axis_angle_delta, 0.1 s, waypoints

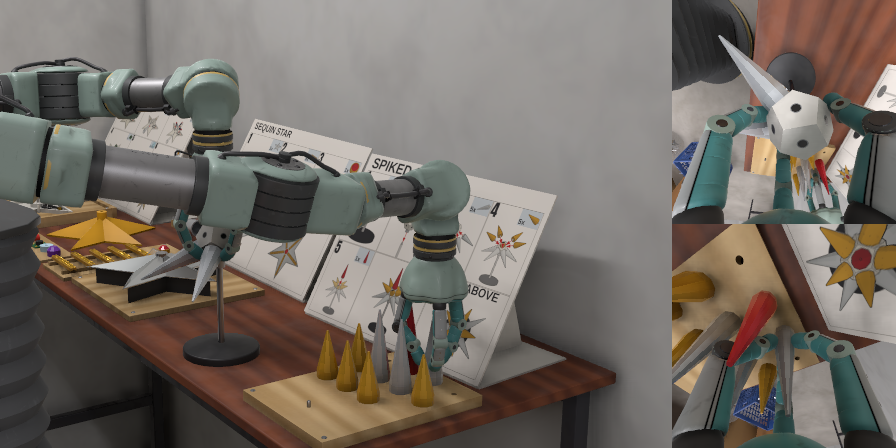R 633 -414 38, 0 0 -100, 39 -92 0, 18, tips 0 -16 146, 16 9 146, -15 9 146. L 502 -94 158, 0 0 -100, 84 54 0, 54, tips 0 57 146, 21 -13 146, -20 -13 146. Base. Camera -465 -1342 595, 68 69 -25, 72 -70 0

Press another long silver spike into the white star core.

right position: 0.0 0.0 1.7; rotation: 0.93 0.35 0.03 0.1; gripper: 0.4; thumb: 0.0 1.6 -0.8; index: -2.0 -1.1 -1.2; middle: 2.1 -1.1 -1.3
left position: -0.1 0.0 0.1; rotation: -0.22 -0.04 0.98 0.1; gripper: 3.9; thumb: 0.0 -2.0 -0.2; index: -2.3 1.3 -1.2; middle: 2.2 1.3 -1.2
base: 0.0 0.0 0.0
